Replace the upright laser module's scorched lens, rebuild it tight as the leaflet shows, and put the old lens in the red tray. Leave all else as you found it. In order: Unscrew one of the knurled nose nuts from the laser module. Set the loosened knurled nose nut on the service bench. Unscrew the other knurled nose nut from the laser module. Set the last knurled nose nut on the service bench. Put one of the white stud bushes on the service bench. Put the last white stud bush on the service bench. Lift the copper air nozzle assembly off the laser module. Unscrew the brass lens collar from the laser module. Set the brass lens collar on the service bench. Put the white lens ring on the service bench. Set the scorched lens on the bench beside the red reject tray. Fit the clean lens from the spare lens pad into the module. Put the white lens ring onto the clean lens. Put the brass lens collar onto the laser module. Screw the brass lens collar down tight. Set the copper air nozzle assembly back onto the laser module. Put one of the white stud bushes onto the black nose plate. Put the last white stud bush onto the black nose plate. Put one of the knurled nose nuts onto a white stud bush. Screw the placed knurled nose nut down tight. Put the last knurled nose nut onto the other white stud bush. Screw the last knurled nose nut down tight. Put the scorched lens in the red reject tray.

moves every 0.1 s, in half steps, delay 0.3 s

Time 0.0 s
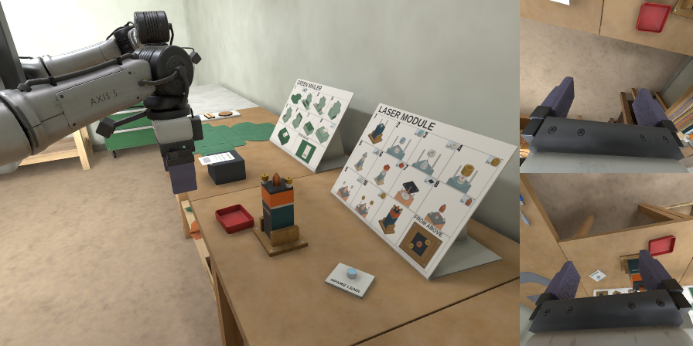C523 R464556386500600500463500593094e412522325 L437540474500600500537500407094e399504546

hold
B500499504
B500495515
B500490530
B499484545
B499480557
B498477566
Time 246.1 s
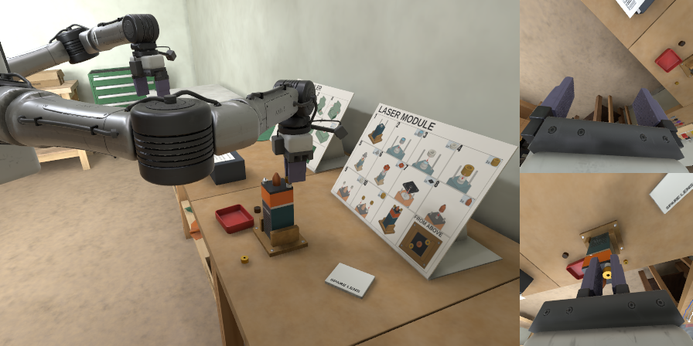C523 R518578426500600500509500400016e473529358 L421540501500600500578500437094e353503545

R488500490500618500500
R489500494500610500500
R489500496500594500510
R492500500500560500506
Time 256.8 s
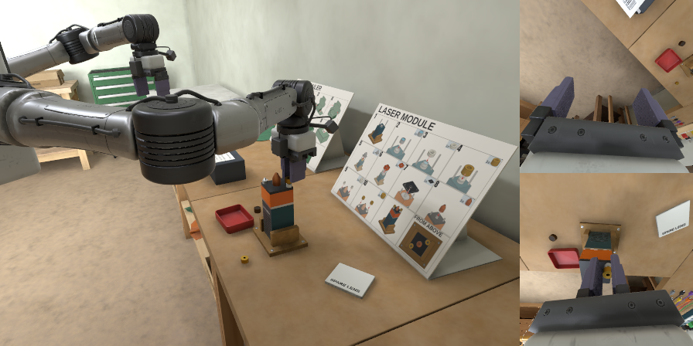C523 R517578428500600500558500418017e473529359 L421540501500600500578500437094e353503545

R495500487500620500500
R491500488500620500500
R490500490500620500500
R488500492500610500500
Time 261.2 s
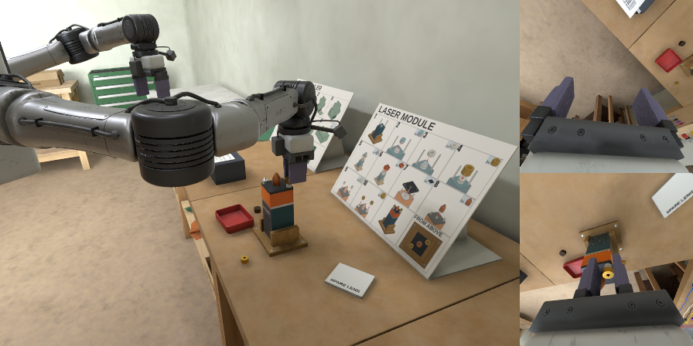C523 R518578427500600500535500406022e473529359 L421540502500600500578500437094e353503545

R504502489500590500500
R503502485500616500500
R501502484500620500500
R497502484500620500500
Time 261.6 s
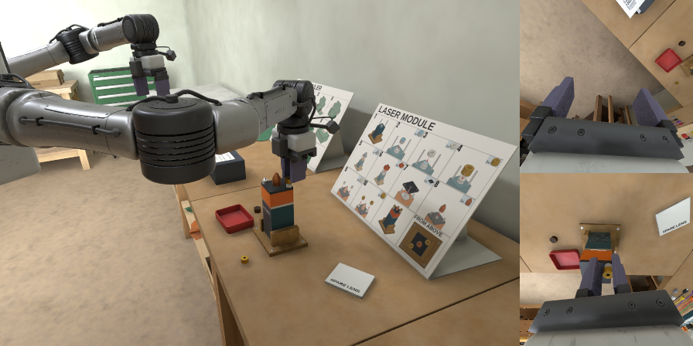C523 R518578428500600500548500412017e473529359 L421540501500600500578500437094e353503545

R493502485500622500500
R489502488500622500500
R488502490500618500500
R489502494500608500500
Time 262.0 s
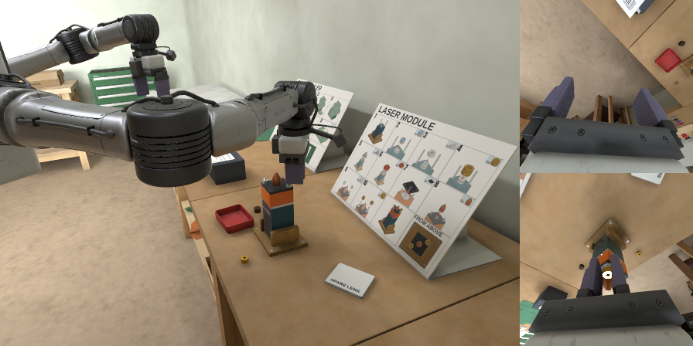C523 R518578425500600500466500406017e472529357 L421540501500600500578500437094e353503545

R489500496498594500510
R493500497498562500505
R496500499500530500500
hold
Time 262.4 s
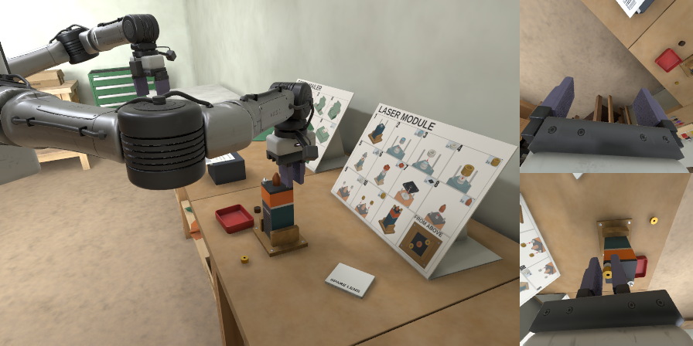C523 R516578422501600500407501463017e470528354 L421540501500600500578500437094e353503545

R500500500
hold
hold
hold
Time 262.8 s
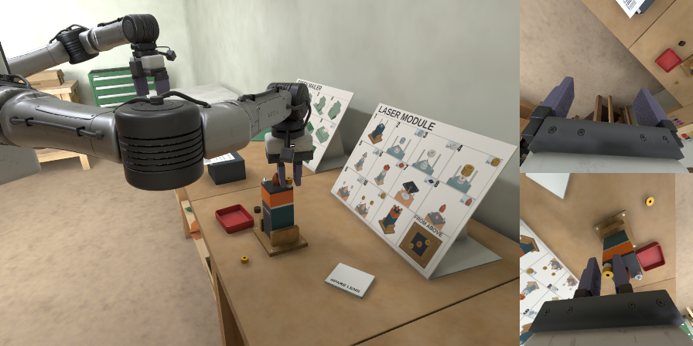C523 R515578422501600500400501491022e470528353 L421540502500600500578500437094e353503545

hold
R507500503500452500500
R511500506500402500500
R514500507500380500500e506498511
R512500510500380500500e509496512
R510500510500380500500
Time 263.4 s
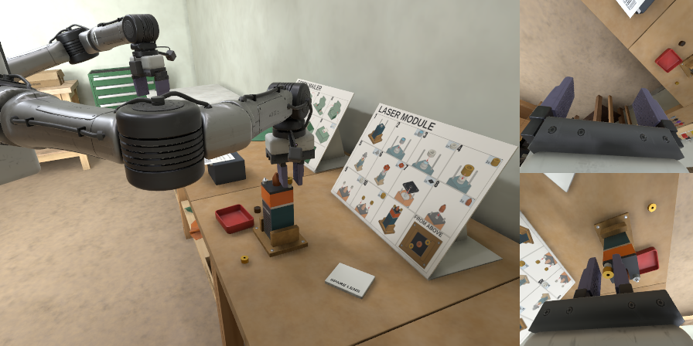C523 R516578422501600500405501469022e470528354 L421540501500600500578500437094e353503545

R505500513500378500500
R501500516500380500500
R501500516500382500500
R499500513500392500500
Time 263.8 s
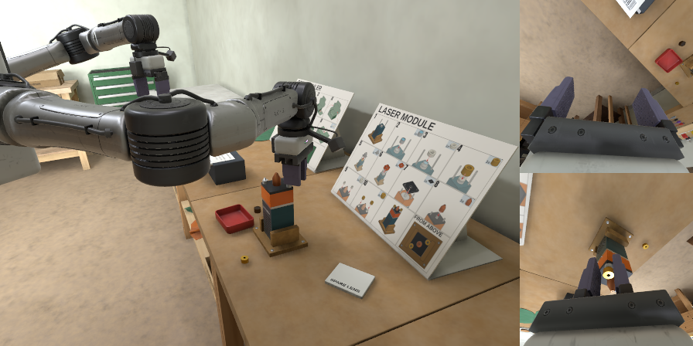C523 R518578424500600500453500412022e472528356 L421540502500600500578500437094e353503545

R496500511500406500487
R495500507500440500500
R498500502500480500500
R503500495500540500500
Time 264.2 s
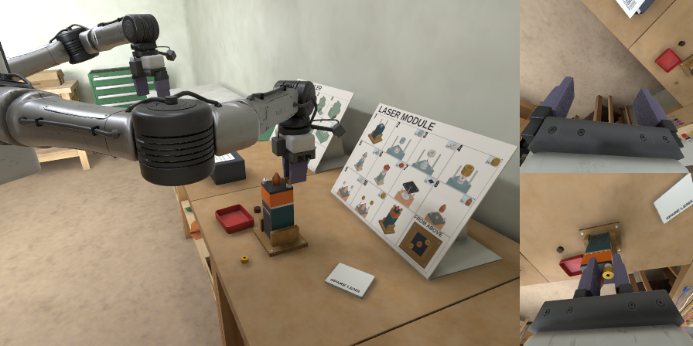C523 R518578427500600500543500410022e473529359 L421540502500600500578500437094e353503545

R506500489500590500500
R503500485500616500500
R501500484500622498500
R497500484500622498500e495492485
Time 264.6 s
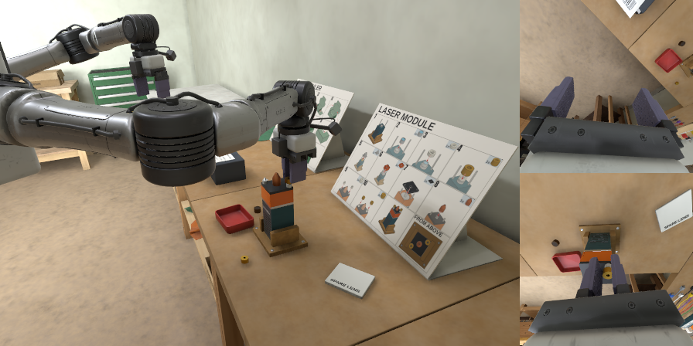C523 R518578427500600500540500409017e473530359 L421540501500600500578500437094e353503545

R493500487500622500500e493492485
R491500488500622500500e495492487
R490500490498620502500
R488500492500610502500
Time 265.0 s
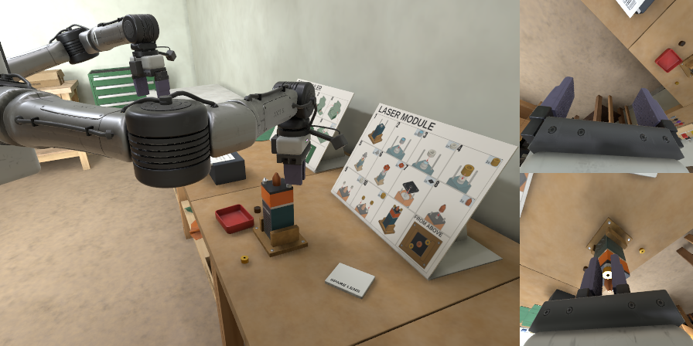C523 R518578424501600501456501410017e472529357 L421540501500600500578500437094e353503545

R489500496500594500500
R493500497500562500500
R496500499500530500500
R500500500500510500500
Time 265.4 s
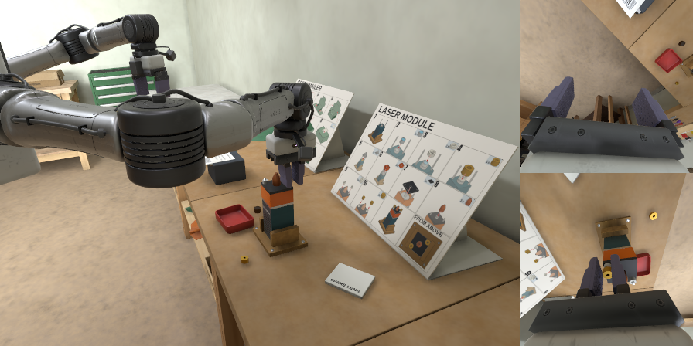C523 R515578422500600500404501470017e470528354 L421540502500600500578500437094e353503545

R500500500
hold
hold
R500500500500500500510
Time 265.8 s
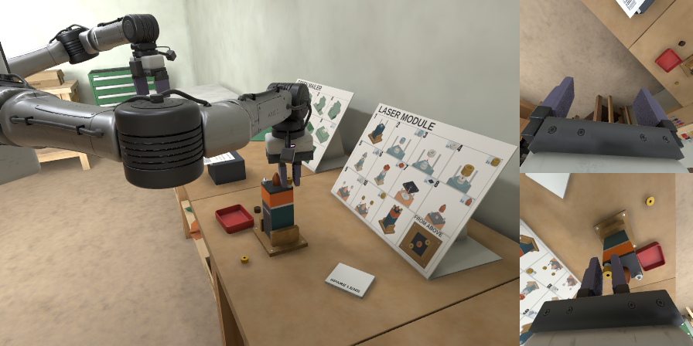C523 R515578422500600500400500491017e470528354 L421540502500600500578500437094e353503545

R500500500500500500505
hold
hold
hold
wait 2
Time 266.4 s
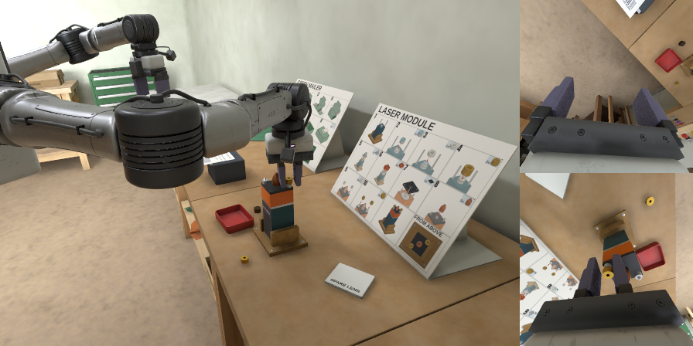C523 R515578422500600500400500491022e470528354 L421540502500600500578500437094e353503545

hold
R493482497500496500500
R480466492500490500506
R453476480500476500500
R424504469500462500500
R408540464498454500500
R408568463498452502500
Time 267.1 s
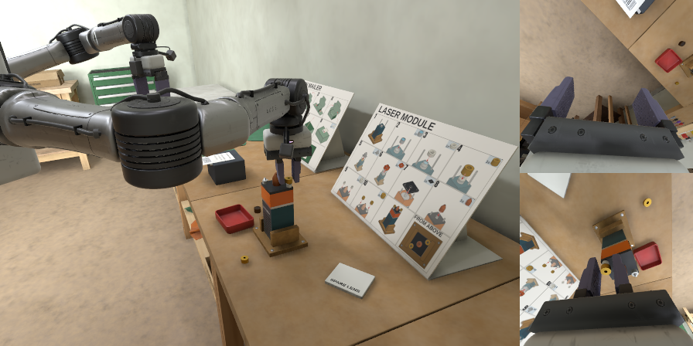C523 R514576422501600500401501489022e469527352 L421540502500600500578500437094e353503545

R420594468500458502500
R435610473500466502500
R455618483500476500500
R473614489500486500500
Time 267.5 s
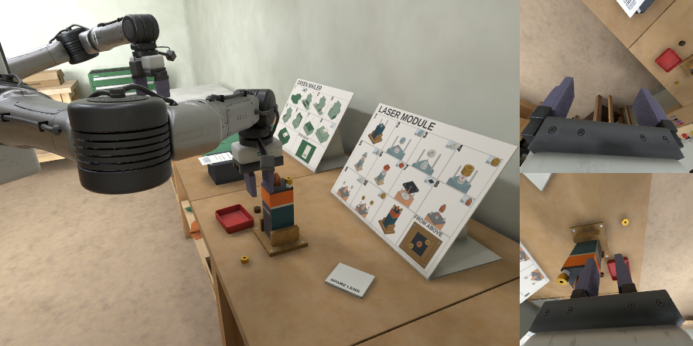C523 R496581415501600500409500458027e462523341 L421540501500600500578500437094e353503545

R487592495
R495564497500498500500
R500534500
hold
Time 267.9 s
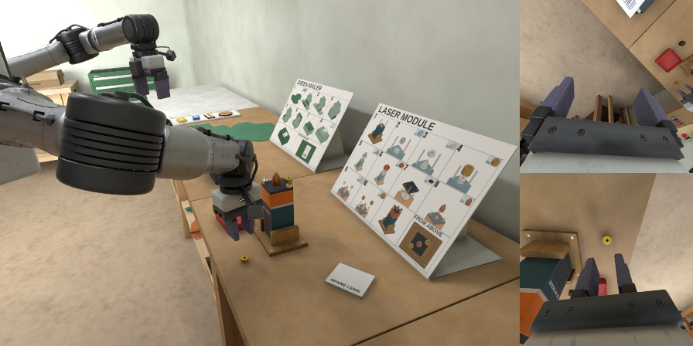C523 R485605411500600500419500442027e462524341 L421540502500600500578500437094e353503545

hold
R502498500
R502500500
R502508500
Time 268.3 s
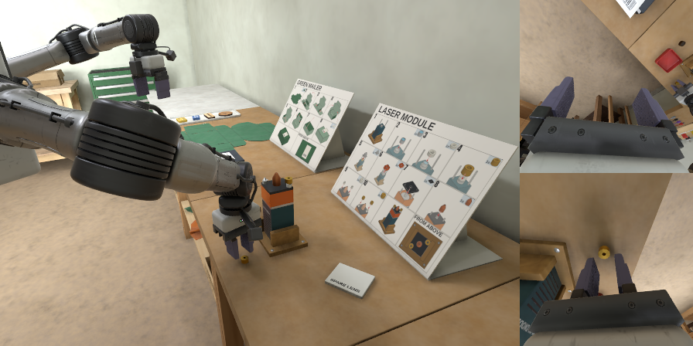C523 R485614410500600500419500441027e463527343 L421540502500600500578500437094e353503545

R500516500
R500516500
R500514500500500500481
R500508500
hold
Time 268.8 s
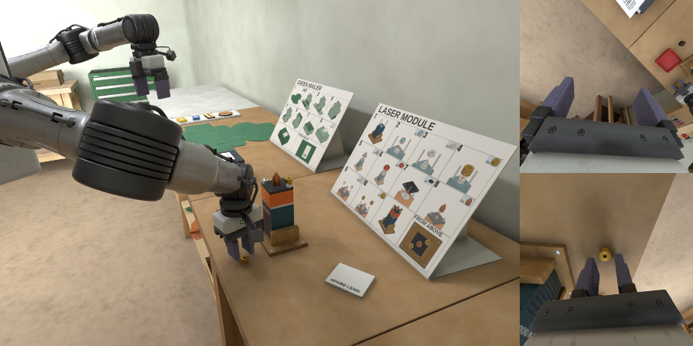C523 R485616410500600500419500441027e464527344 L421540501500600500578500437094e353503545

hold
hold
hold
hold
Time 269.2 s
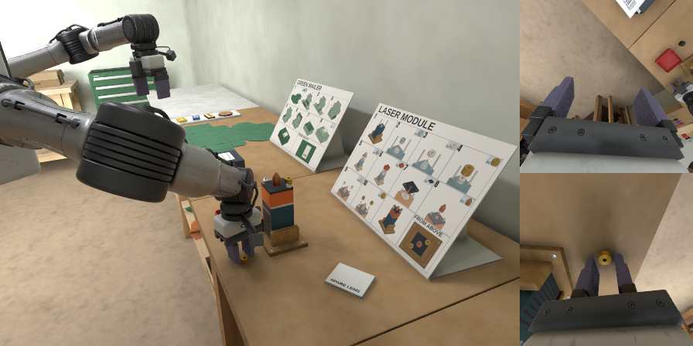C523 R485618410500600500419500441027e464528344 L421540502500600500578500437094e353503545

hold
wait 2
R500476500
R500446500
R503414503500494500500
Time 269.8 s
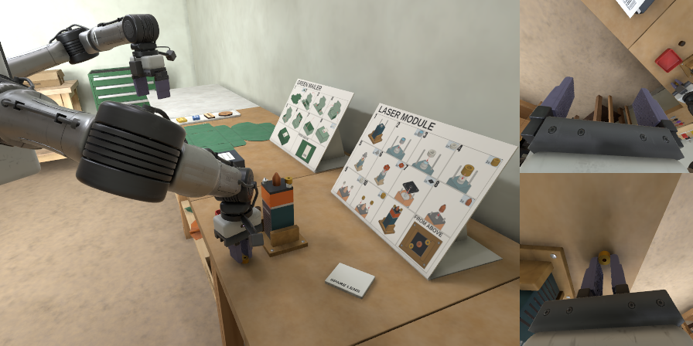C523 R485618410500600500419500441016e464528344 L421540502500600500578500437094e353503545

R504394507500484500500e478480472 Le500500500
R508394517500462502500
R512406528500442502500
R517422533500426500500
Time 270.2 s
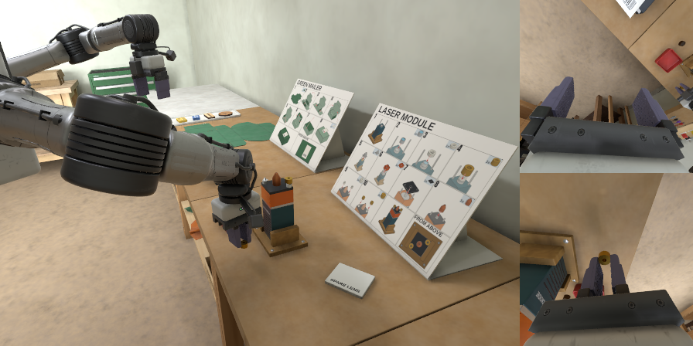C523 R485604411501600500421500439016e462525341 L421540501500600500578500437094e353503545

R520432537500418500500
R523444538500414500500
R524452538500412500500
R526460537500410500500
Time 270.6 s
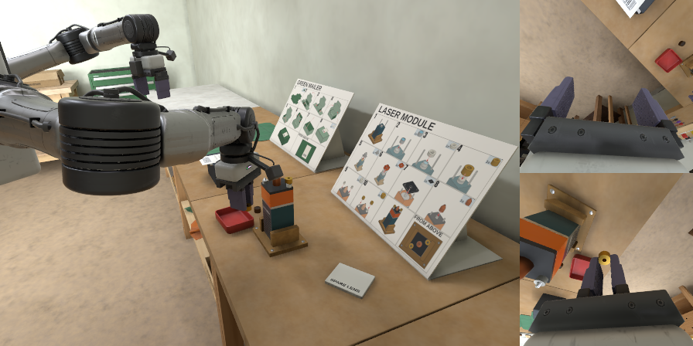C523 R487587415500600500448500414016e461523340 L421540502500600500578500437094e353503545

R528466537500410500500
R526476533500420500500
R522488528500434500500
R516502519500454500500
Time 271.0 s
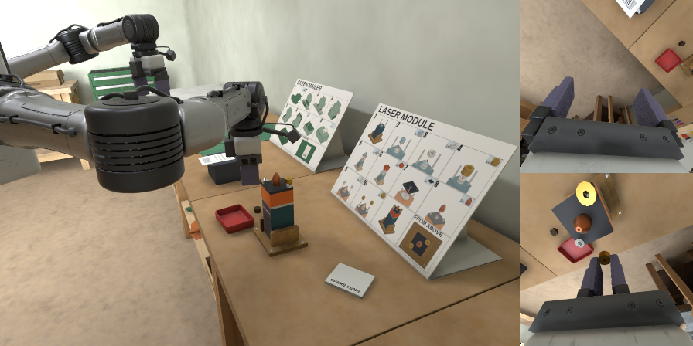C523 R493575424500600500518500402016e466525346 L421540502500600500578500437094e353503545

R511510512500470500500
hold
hold
hold
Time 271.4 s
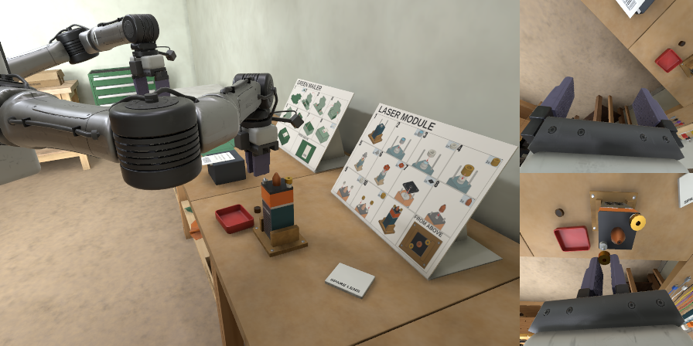C523 R498574429499600500557500418016e469527352 L421540502500600500578500437094e353503545

R500504500
R500510500
R500510500
R500508500
R500506500
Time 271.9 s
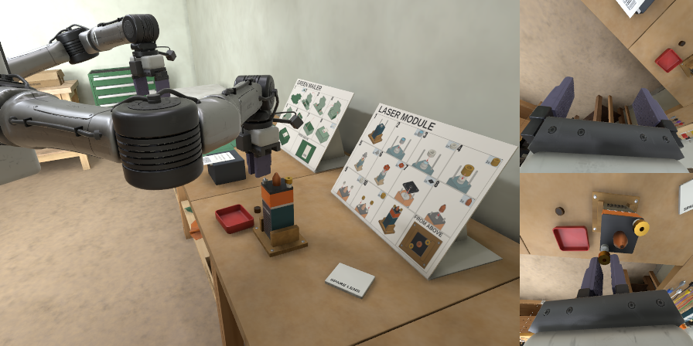C523 R498575430500600500560500420016e470528353 L421540501500600500578500437094e353503545

R500506500
R500504500500498498500
hold
hold
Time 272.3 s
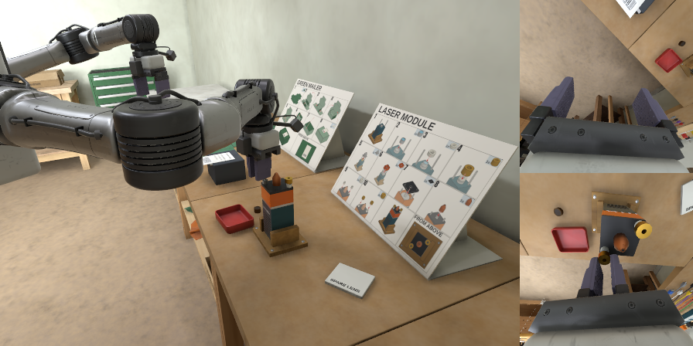C523 R498577430499600500560500420016e470528353 L421540502500600500578500437094e353503545

R499500506500550500504
R496500511500598500500
R497500515500620500500
R501500516500620500500e509500512
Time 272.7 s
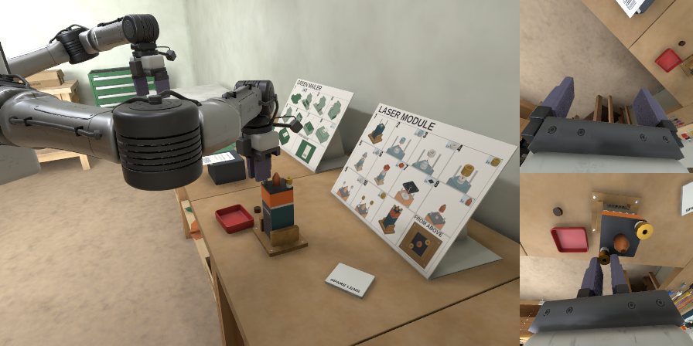C523 R498577430500600500561500420016e470528353 L421540501500600500578500437094e353503545

R503500516500620500500e509496514
R507500515500622498500
R511500512500622498500
R512500510500618500500
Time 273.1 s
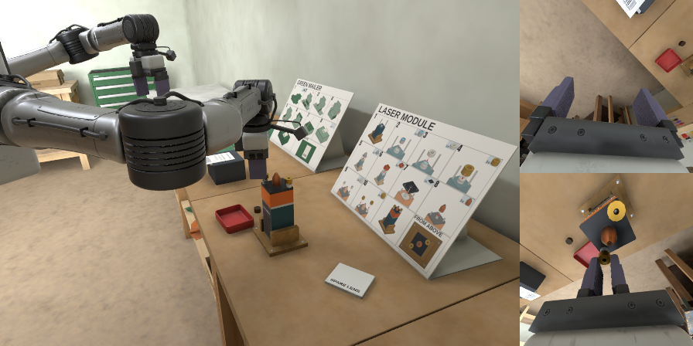C523 R497577432500600500487500401016e471529355 L421540501500600500578500437094e353503545

R514500507500608500500
R511500504500592500510
R509500502500560498506
R504500499500520498500
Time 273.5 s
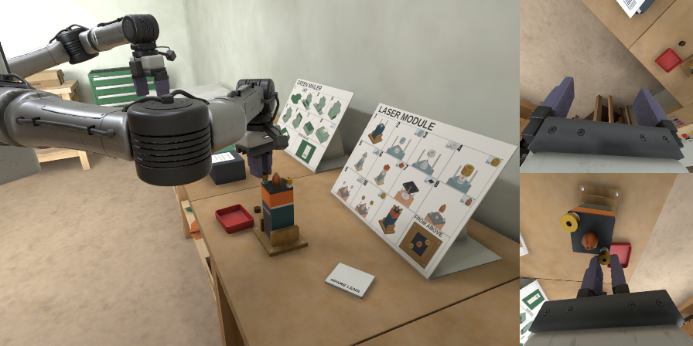C523 R499577435500600500416500446016e472529358 L421540502500600500578500437094e353503545

R496500499500460500500
R489500496500410500500
R486500493500384500500
R488500490500378500500
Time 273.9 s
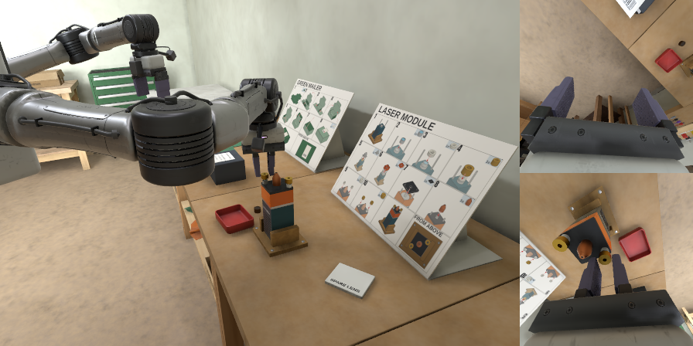C523 R500577436500600499401500488022e473529359 L421540502500600500578500437094e353503545

R491500488500378502500
R493500487500380500500
R497500484500380500500
R499500486500382500500
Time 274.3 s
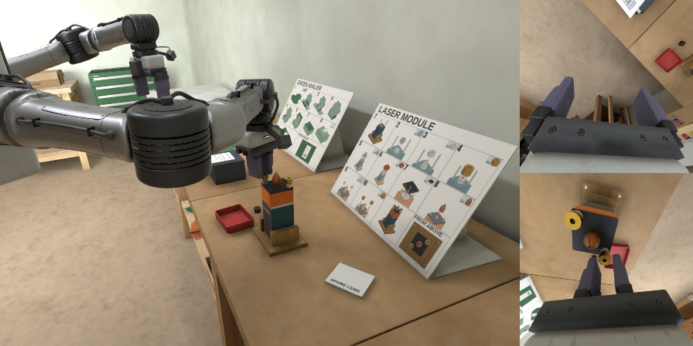C523 R498577434500600500435500424022e472529357 L421540501500600500578500437094e353503545

R503500487500390500500
R504500489500408500490
R503500493500440500500
R502500498500480500500
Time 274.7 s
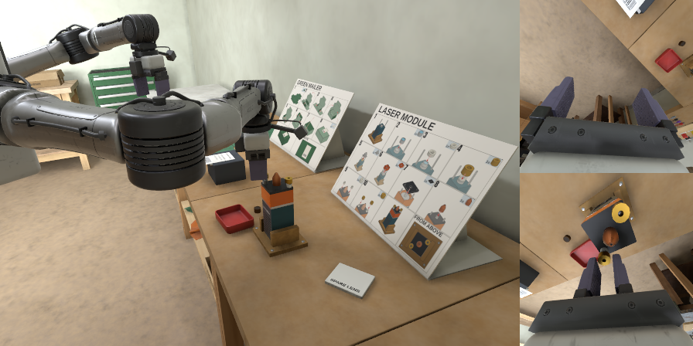C523 R497577431500600500517500401022e470528354 L421540502500600500578500437094e353503545

R499500504500540500500
R496500511500590500500e506498509
R499500515500616500500e508498510
R501500516500620500493e507500513
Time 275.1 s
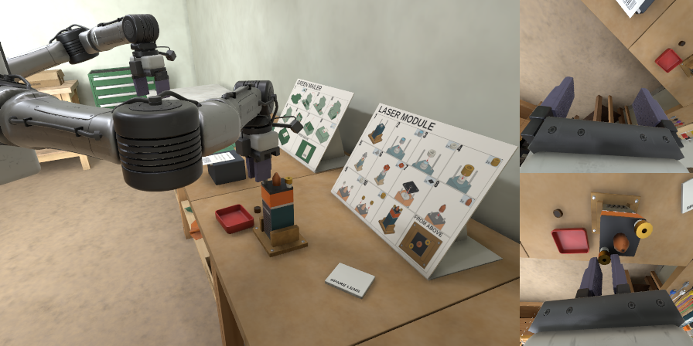C523 R498577430500600500558500418017e470528353 L421540501500600500578500437094e353503545

R505500515500622500500e507504513
R507500515500622500500e507504513
R511500512500620500500e507502513
R512500510500618500500
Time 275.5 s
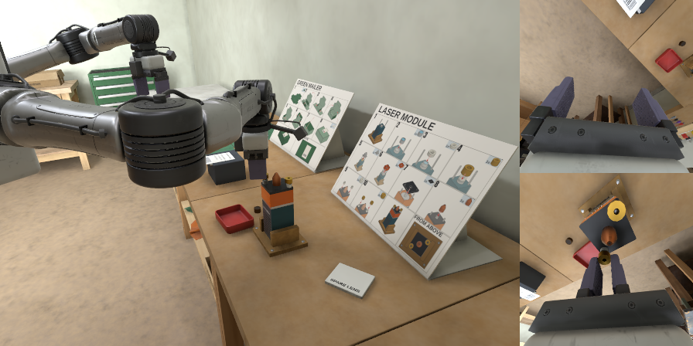C523 R497577432500600500498500400017e471528355 L421540502500600500578500437094e353503545

R514500507500610500500
R511500504500594500510
R509500502500560498505
R504500499500520500500
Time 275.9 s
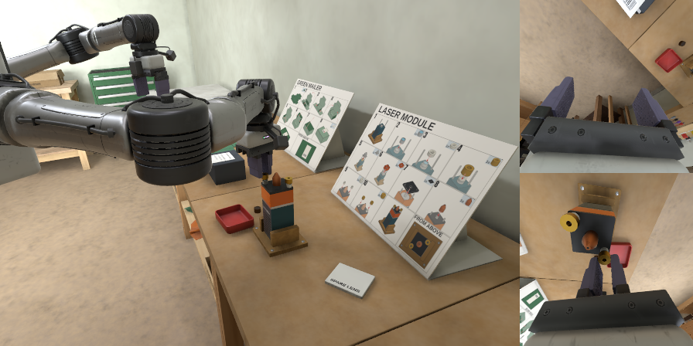C523 R498577435500600500422500437017e472529358 L421540502500600500578500437094e353503545

R495500497500460500500
R491500496500408500500
R486500493500382500500
R488500490500378500500
